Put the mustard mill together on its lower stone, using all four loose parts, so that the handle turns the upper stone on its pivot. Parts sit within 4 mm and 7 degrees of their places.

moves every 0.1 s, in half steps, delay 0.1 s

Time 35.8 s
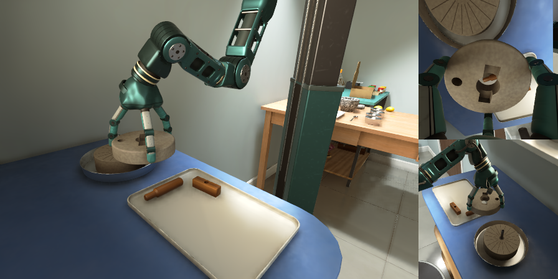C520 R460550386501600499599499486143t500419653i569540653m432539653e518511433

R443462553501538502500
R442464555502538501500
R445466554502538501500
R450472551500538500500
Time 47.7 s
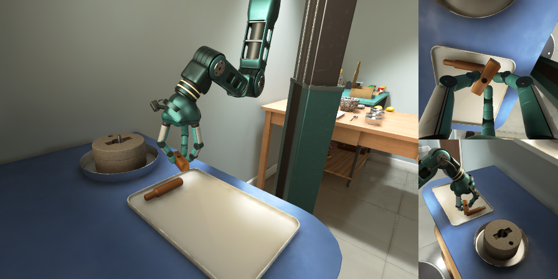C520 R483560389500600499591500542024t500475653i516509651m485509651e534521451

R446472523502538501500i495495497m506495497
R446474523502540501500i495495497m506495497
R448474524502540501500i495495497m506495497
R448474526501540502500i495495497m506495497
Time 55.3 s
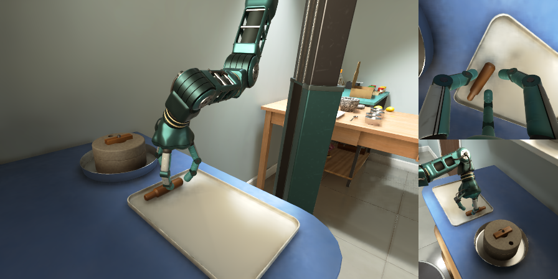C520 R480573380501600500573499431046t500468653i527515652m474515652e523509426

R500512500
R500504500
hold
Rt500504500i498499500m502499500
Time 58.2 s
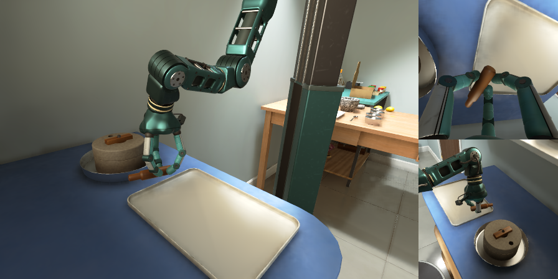C520 R472566380508596474549474417022t500474654i513508649m486508649e517510432

R470478511472528489500
R470478513472528489500
R471476515472526487500
R473474516472526487500
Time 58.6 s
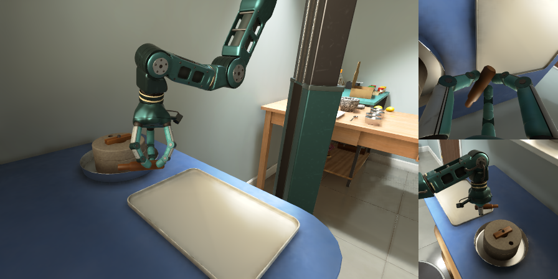C520 R466562381508589454529454416022t500474654i513508649m486508649e514511437

R475476516472526487500
R475476516473526485500i492494495m509494495
R471474515473526485500m509493495
R471474515473526485500m508493495
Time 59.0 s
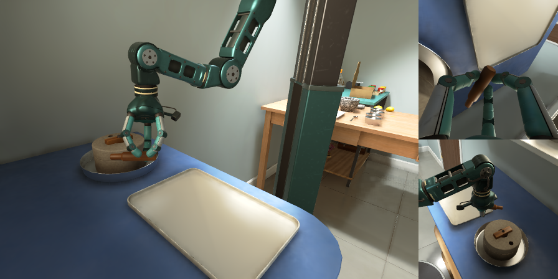C520 R460556383506577437508436423022t500474654i513508649m486508649e512512444

R471474515473526483500i492494496m508493495
R469474515474526481500i492494496m508493495
R467474514474526481500i492494496m508493496
R467474516474526481500i492494496m508493496
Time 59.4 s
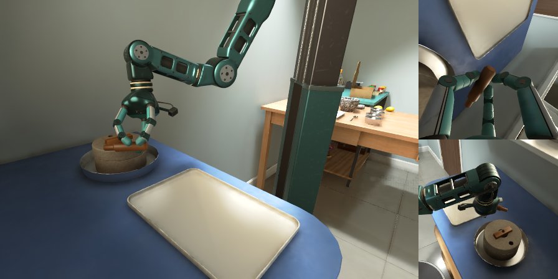C520 R454550386502563423486423437021t500474654i513508649m487508649e509513449

R466474518476524479500i492494496m508493496
R466474520477524477500i492494496m508493495
R467476524477524477500i492494496m508493495
R466478526475524477500i492494496m508493495
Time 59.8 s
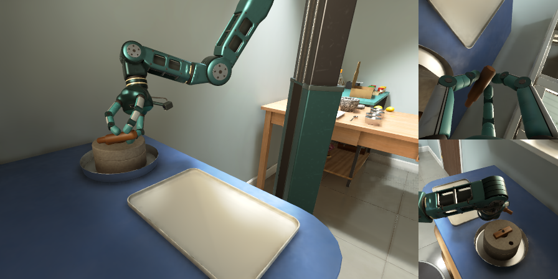C520 R447545389495549413464418456021t500474654i513508650m487508649e505511453

R465476530475522477500i492494495m508493495
R467478533475522477500i493494495m507493495
R470480536477522476500i493494495m507493495
R473482534477522476500i493494496m507493496
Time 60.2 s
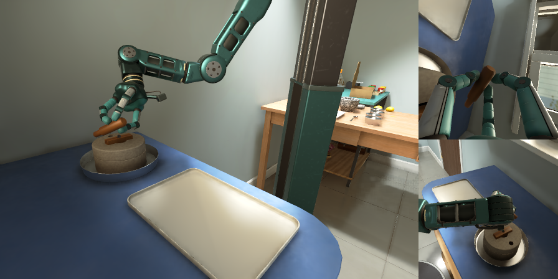C520 R439539395488535407445420477021t500474654i513507649m487508649e501510458

R473484534475522475500i491495495
R474486535475524477500
R477488533475524477500
R481490532477524477500
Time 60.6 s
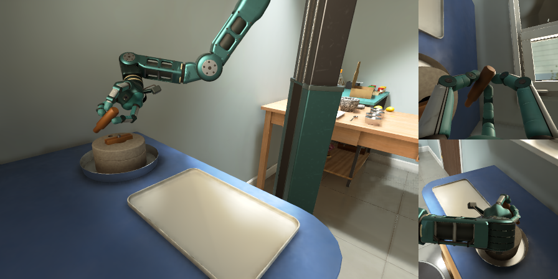C520 R433536402477522405429429501021t500474654i513507649m487508649e500510463

R482492530477524477500
R484496531477524477500
R486498529477524476500
R488500530477524476500
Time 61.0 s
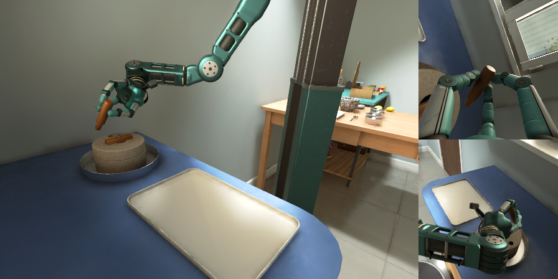C520 R429534409464512408421444524021t500474654i513507649m487508649e501511466

R488500530477522476500
R490502530477524477500
R492504531477524477500
R494506531475522475500
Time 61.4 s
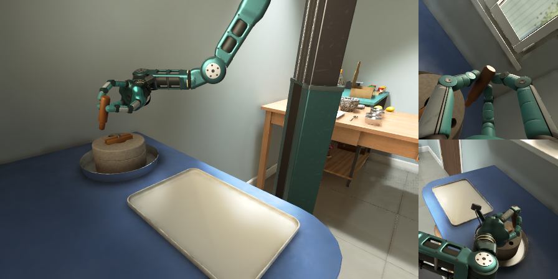C520 R426533415450505413418464545021t500474654i513507649m487508649e505513469

R494508531475522475500
R494510530477522476500
R495512526481518478500
R496512522484514483500
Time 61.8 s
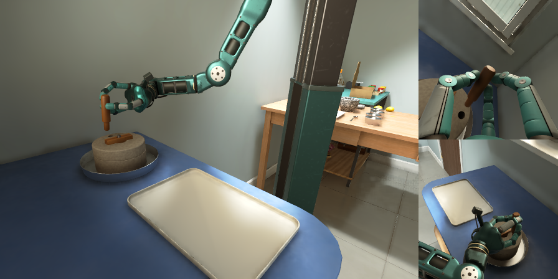C520 R424535422437502422422488562021t500474654i513507649m487508649e510515471

R498518516488510489500
R499522510493506494500
R500516506497502497500
hold
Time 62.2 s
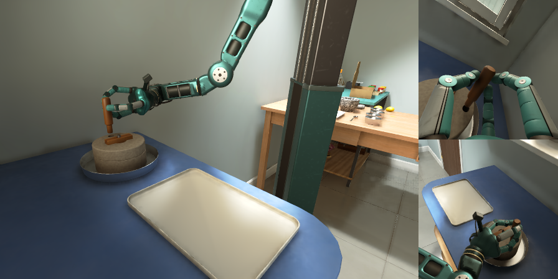C520 R423539425432501427427500568021t500474654i513507649m487508649e511516471

R500500500
hold
hold
R500504500
R500510500502500501500
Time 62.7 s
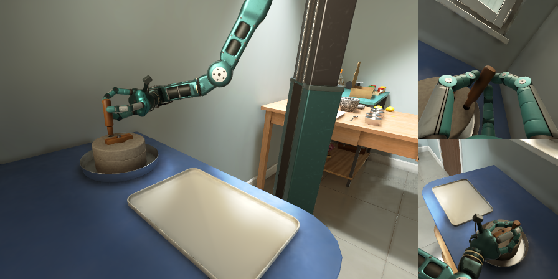C520 R423539426432501427427501568021t500474654i513507649m487508649e511516471

R500512500
R500512500
R500512500
R500512500
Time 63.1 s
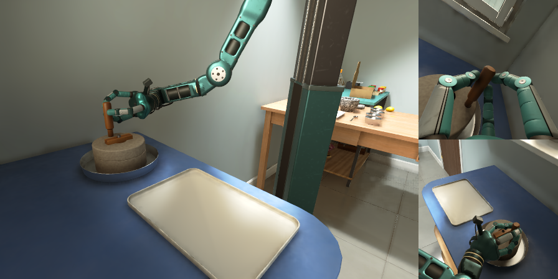C520 R423542426432502427427500568021t500474654i513507649m487508649e510515471

R500510500
R500510500
R500512500
R500512500
